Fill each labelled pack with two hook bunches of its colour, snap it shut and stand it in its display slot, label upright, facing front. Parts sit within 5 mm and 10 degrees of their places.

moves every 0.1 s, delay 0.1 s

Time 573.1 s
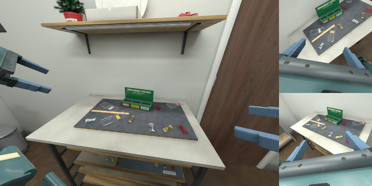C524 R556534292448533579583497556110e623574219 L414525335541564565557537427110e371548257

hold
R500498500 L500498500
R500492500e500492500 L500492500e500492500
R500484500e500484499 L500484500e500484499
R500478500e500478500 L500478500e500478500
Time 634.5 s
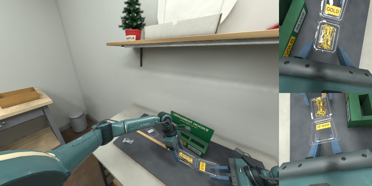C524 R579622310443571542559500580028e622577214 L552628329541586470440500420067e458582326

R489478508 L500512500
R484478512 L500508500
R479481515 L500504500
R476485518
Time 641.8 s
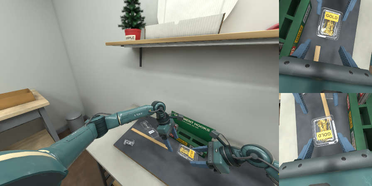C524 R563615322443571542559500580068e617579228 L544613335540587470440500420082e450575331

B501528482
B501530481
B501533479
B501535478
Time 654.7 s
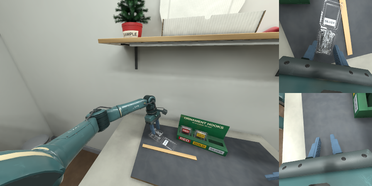C524 R627617297433572520527499596028e624567224 L526621365523595480434500425047e453569332

hold
hold
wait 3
L500499499
hold
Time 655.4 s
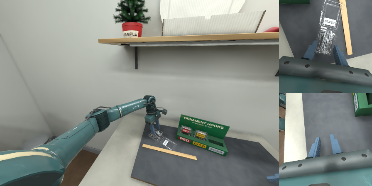C524 R628618296432571520528500596028e624567224 L526621365523595480434500425047e453569332

L500500500
hold
L500501500
L497507501
L495513503
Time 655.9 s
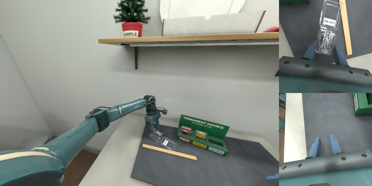C524 R628618296432571520528500596028e624567224 L526622365523595480434500425047e452569332

L495514503500499500500
L497511502
L499509501
L500508500500500500510
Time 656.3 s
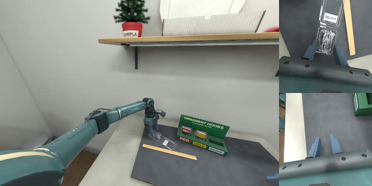C524 R628618296432571520528500596028e624567224 L524627366523595480434500424047e452571331

hold
L500501500
hold
hold
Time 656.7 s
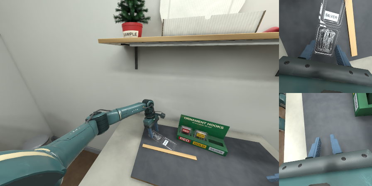C524 R628618296432571520528500596028e624567224 L524629366523595480434500424057e452572331

hold
L500489500
L499479501499500499528
L496478504495500495500
L491485507491500490500
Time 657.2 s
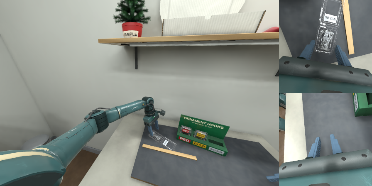C524 R628618296432571520528500596028e624567224 L524623367524595479434500425063e451570332

L490494508491500489500
R500500500 L492501506492500491500
L496502503496501495500
L499501501499500498500
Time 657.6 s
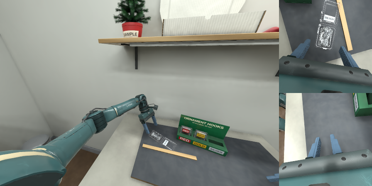C524 R628618296432571520528500596028e624567224 L520621370537587467434500424085e449570332

hold
L500500500500500500500
hold
L500501500
L501507499
L502513498
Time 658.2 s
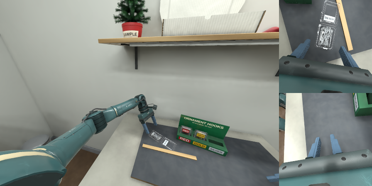C524 R628618296432571520528500596028e624567224 L520621370538587467434500425085e449571332

L502516498
L502517499
L502517499
L502515499
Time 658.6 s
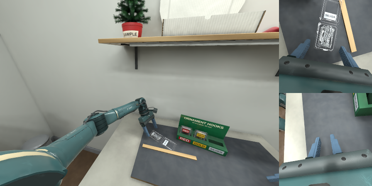C524 R628618296432571520528500596028e624567224 L521627369538587467434500425085e451573331

L501509499
L500503499
hold
L500500500500500500480
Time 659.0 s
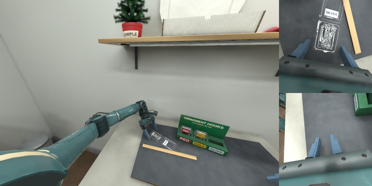C524 R628618296432571520528500596028e624567224 L521631369538587467434500425085e452575330

hold
hold
hold
hold
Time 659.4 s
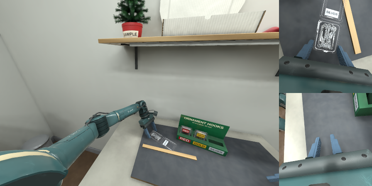C524 R628618296432571520528500596028e624567224 L521632369538587467434500425068e452575330

hold
R499507499 L500487500500500500497
R497513498 L503475497500499500500
R497516498 L515471486500497500500
R497514498 L527474474500495500500
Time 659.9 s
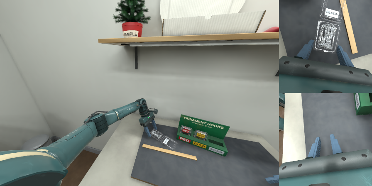C524 R627621296432571520528500596028e624569224 L522625367538587468435500424067e449573331

R499509499 L538480465500493500500
L543487459500491500500
R500501500 L547492455500491500500
L547495455499491500500
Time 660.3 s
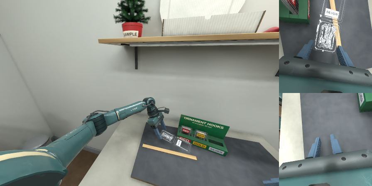C524 R626624296432571520528500596028e623570224 L537617353541587472443501418067e450573331

L547497455499491500500
L546499456500491500500
L547502456500490500500
L546504456500490500500
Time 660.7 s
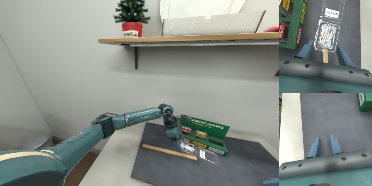C524 R626624295432571520528500596028e623570224 L557616333544587477454500411067e460575329

L546506456500491500500
L543508459500492500500
L534508467500493499500e531507484
L524506476500495499500e522507486
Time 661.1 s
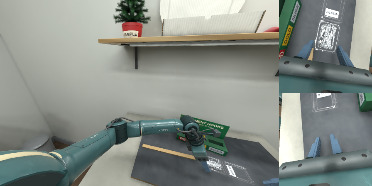C524 R626624295432571520528500596028e623570224 L577619314547587484467500406067e477577323

L513503488499497500500
hold
R500500500
hold
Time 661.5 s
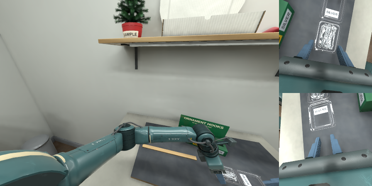C524 R626625295432571520528500596028e623570224 L584620308548587486472500404067e483579319

R499501500
R496508502
R492514504
R484512506
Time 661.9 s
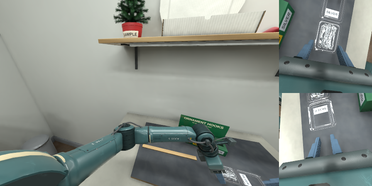C524 R626626296432571520528500596028e623570224 L584620308548587485472500404067e483579319

R478506507
R481499505 L500504500
R488494503 L500509500
R494489502 L500514500
